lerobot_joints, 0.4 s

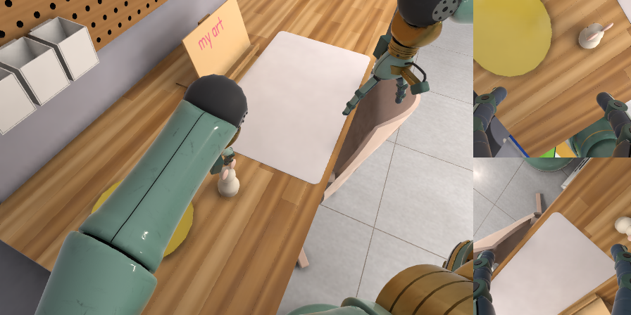R joints 110 20 -85 102 105 -97 -7, 358 8 287, 0 0 -100, 0 100 0, 83, tips 0 -49 96, 0 49 97. L joints 137 82 -124 126 85 -84 138, 350 297 235, 26 6 -96, 10 -99 -3, 68, tips 0 40 97, 0 -39 98. Torso joints 334. Camera 73 347 627, 57 -21 -79, -31 -95 3
{"right_j1.pos": 109.7, "right_j2.pos": 20.2, "right_j3.pos": -84.9, "right_j4.pos": 102.0, "right_j5.pos": 105.0, "right_j6.pos": -96.8, "right_j7.pos": -6.8, "right_grip.pos": 100, "right_thumb_x.pos": 0.0, "right_thumb_y.pos": -49.5, "right_thumb_z.pos": 96.5, "right_index_x.pos": 0.0, "right_index_y.pos": 49.0, "right_index_z.pos": 96.9, "left_j1.pos": 137.3, "left_j2.pos": 82.3, "left_j3.pos": -124.1, "left_j4.pos": 125.9, "left_j5.pos": 85.5, "left_j6.pos": -83.9, "left_j7.pos": 138.3, "left_grip.pos": 81, "left_thumb_x.pos": 0.0, "left_thumb_y.pos": 39.5, "left_thumb_z.pos": 97.1, "left_index_x.pos": 0.0, "left_index_y.pos": -39.1, "left_index_z.pos": 97.7, "t1.pos": 333.7}

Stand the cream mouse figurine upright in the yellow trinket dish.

{"right_j1.pos": 109.5, "right_j2.pos": 20.2, "right_j3.pos": -85.0, "right_j4.pos": 102.0, "right_j5.pos": 104.9, "right_j6.pos": -96.7, "right_j7.pos": -6.8, "right_grip.pos": 100, "right_thumb_x.pos": 0.0, "right_thumb_y.pos": -49.5, "right_thumb_z.pos": 96.5, "right_index_x.pos": 0.0, "right_index_y.pos": 49.0, "right_index_z.pos": 96.9, "left_j1.pos": 113.9, "left_j2.pos": 73.7, "left_j3.pos": -120.0, "left_j4.pos": 132.3, "left_j5.pos": 52.5, "left_j6.pos": -70.4, "left_j7.pos": 169.1, "left_grip.pos": 85, "left_thumb_x.pos": 0.0, "left_thumb_y.pos": 41.1, "left_thumb_z.pos": 95.8, "left_index_x.pos": 0.0, "left_index_y.pos": -40.9, "left_index_z.pos": 96.6, "t1.pos": 334.7}
